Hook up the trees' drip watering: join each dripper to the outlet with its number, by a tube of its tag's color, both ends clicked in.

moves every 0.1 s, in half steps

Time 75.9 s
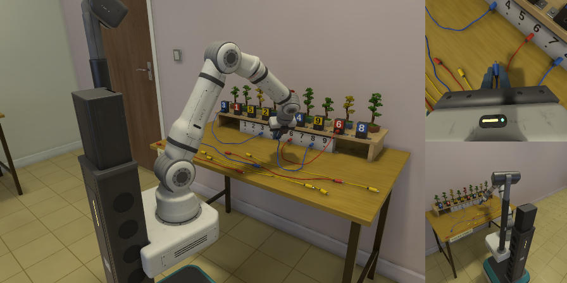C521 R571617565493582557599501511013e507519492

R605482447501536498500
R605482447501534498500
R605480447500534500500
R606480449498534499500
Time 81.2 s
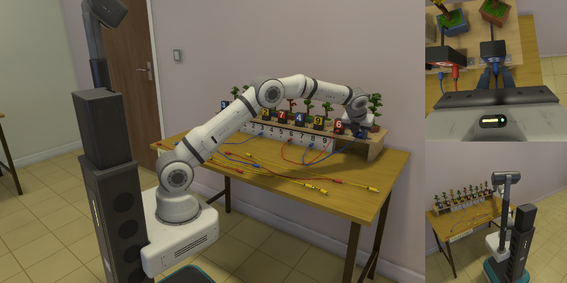C521 R652610542538581543575500434026e542547490

hold
R497494497
R493482492500498500500
R478468481500494500500
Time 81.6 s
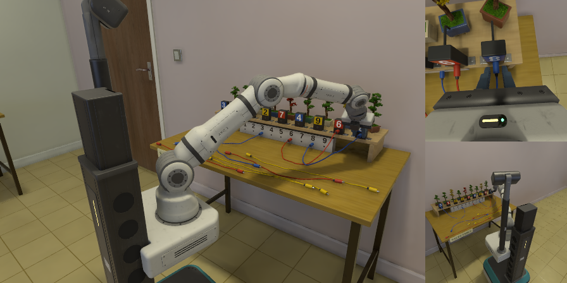C521 R651608541538581544575500434026e541546489

R459458468501490498500
R433464463500482500500
R407484467500472500500
R388504485499464502500
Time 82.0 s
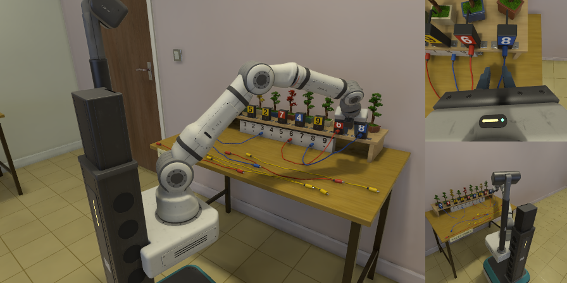C521 R637603535532581549584500446026e532535484

R381512501500460500500
R381514516500460500500
R381516525499462502500
R381516530499462502500
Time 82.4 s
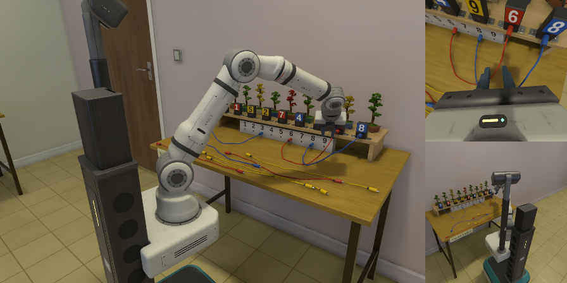C521 R613606538518581555595499470026e520524482

R380516531499460502500
R382516532499460502500
R383514530499462502500
R383514530499462502500
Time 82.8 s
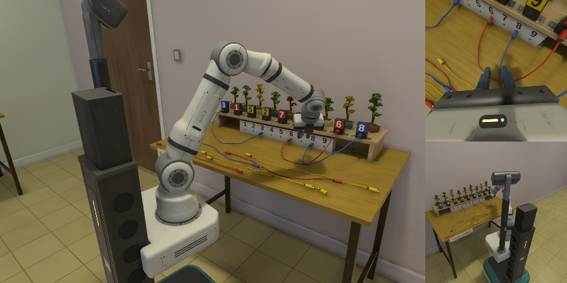C521 R589609544503582558600499496026e511519483

R383514530502462501500
R383516530502462501500
R383516530499462502500
R384514529499462502500
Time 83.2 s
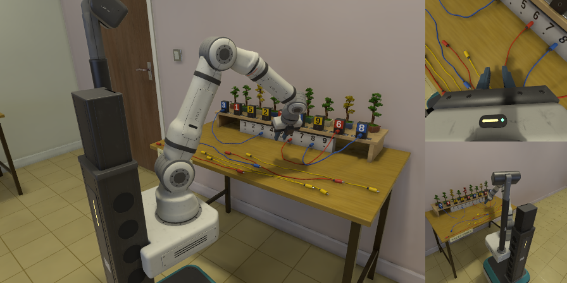C521 R566612550488582556598499522026e503515484

R386514529499462502500
R384514529500462500500
R383516530500464500500
R384516529500464500500
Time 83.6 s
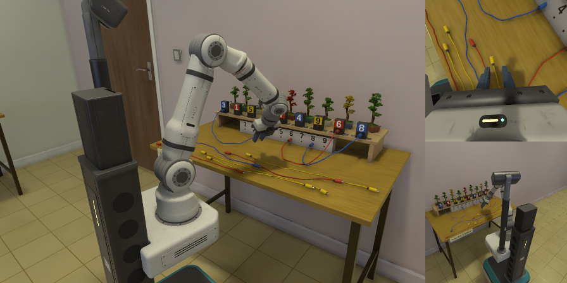C521 R542616556474582551589499546026e495512486

R386514529499462502500
R387514532499462502500
R387516537500462500500
R402516546500462500500
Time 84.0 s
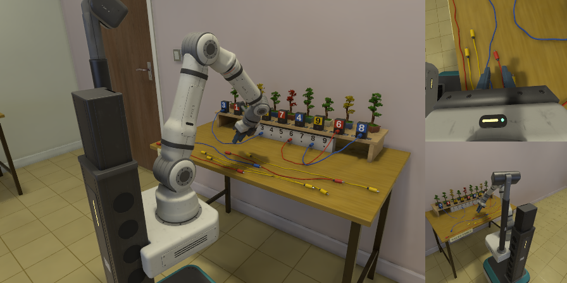C521 R519619563462582542573499568026e489511489

R432516559500462500500
R463520558499470502500
R484524539501480503500
R496520518502490501500
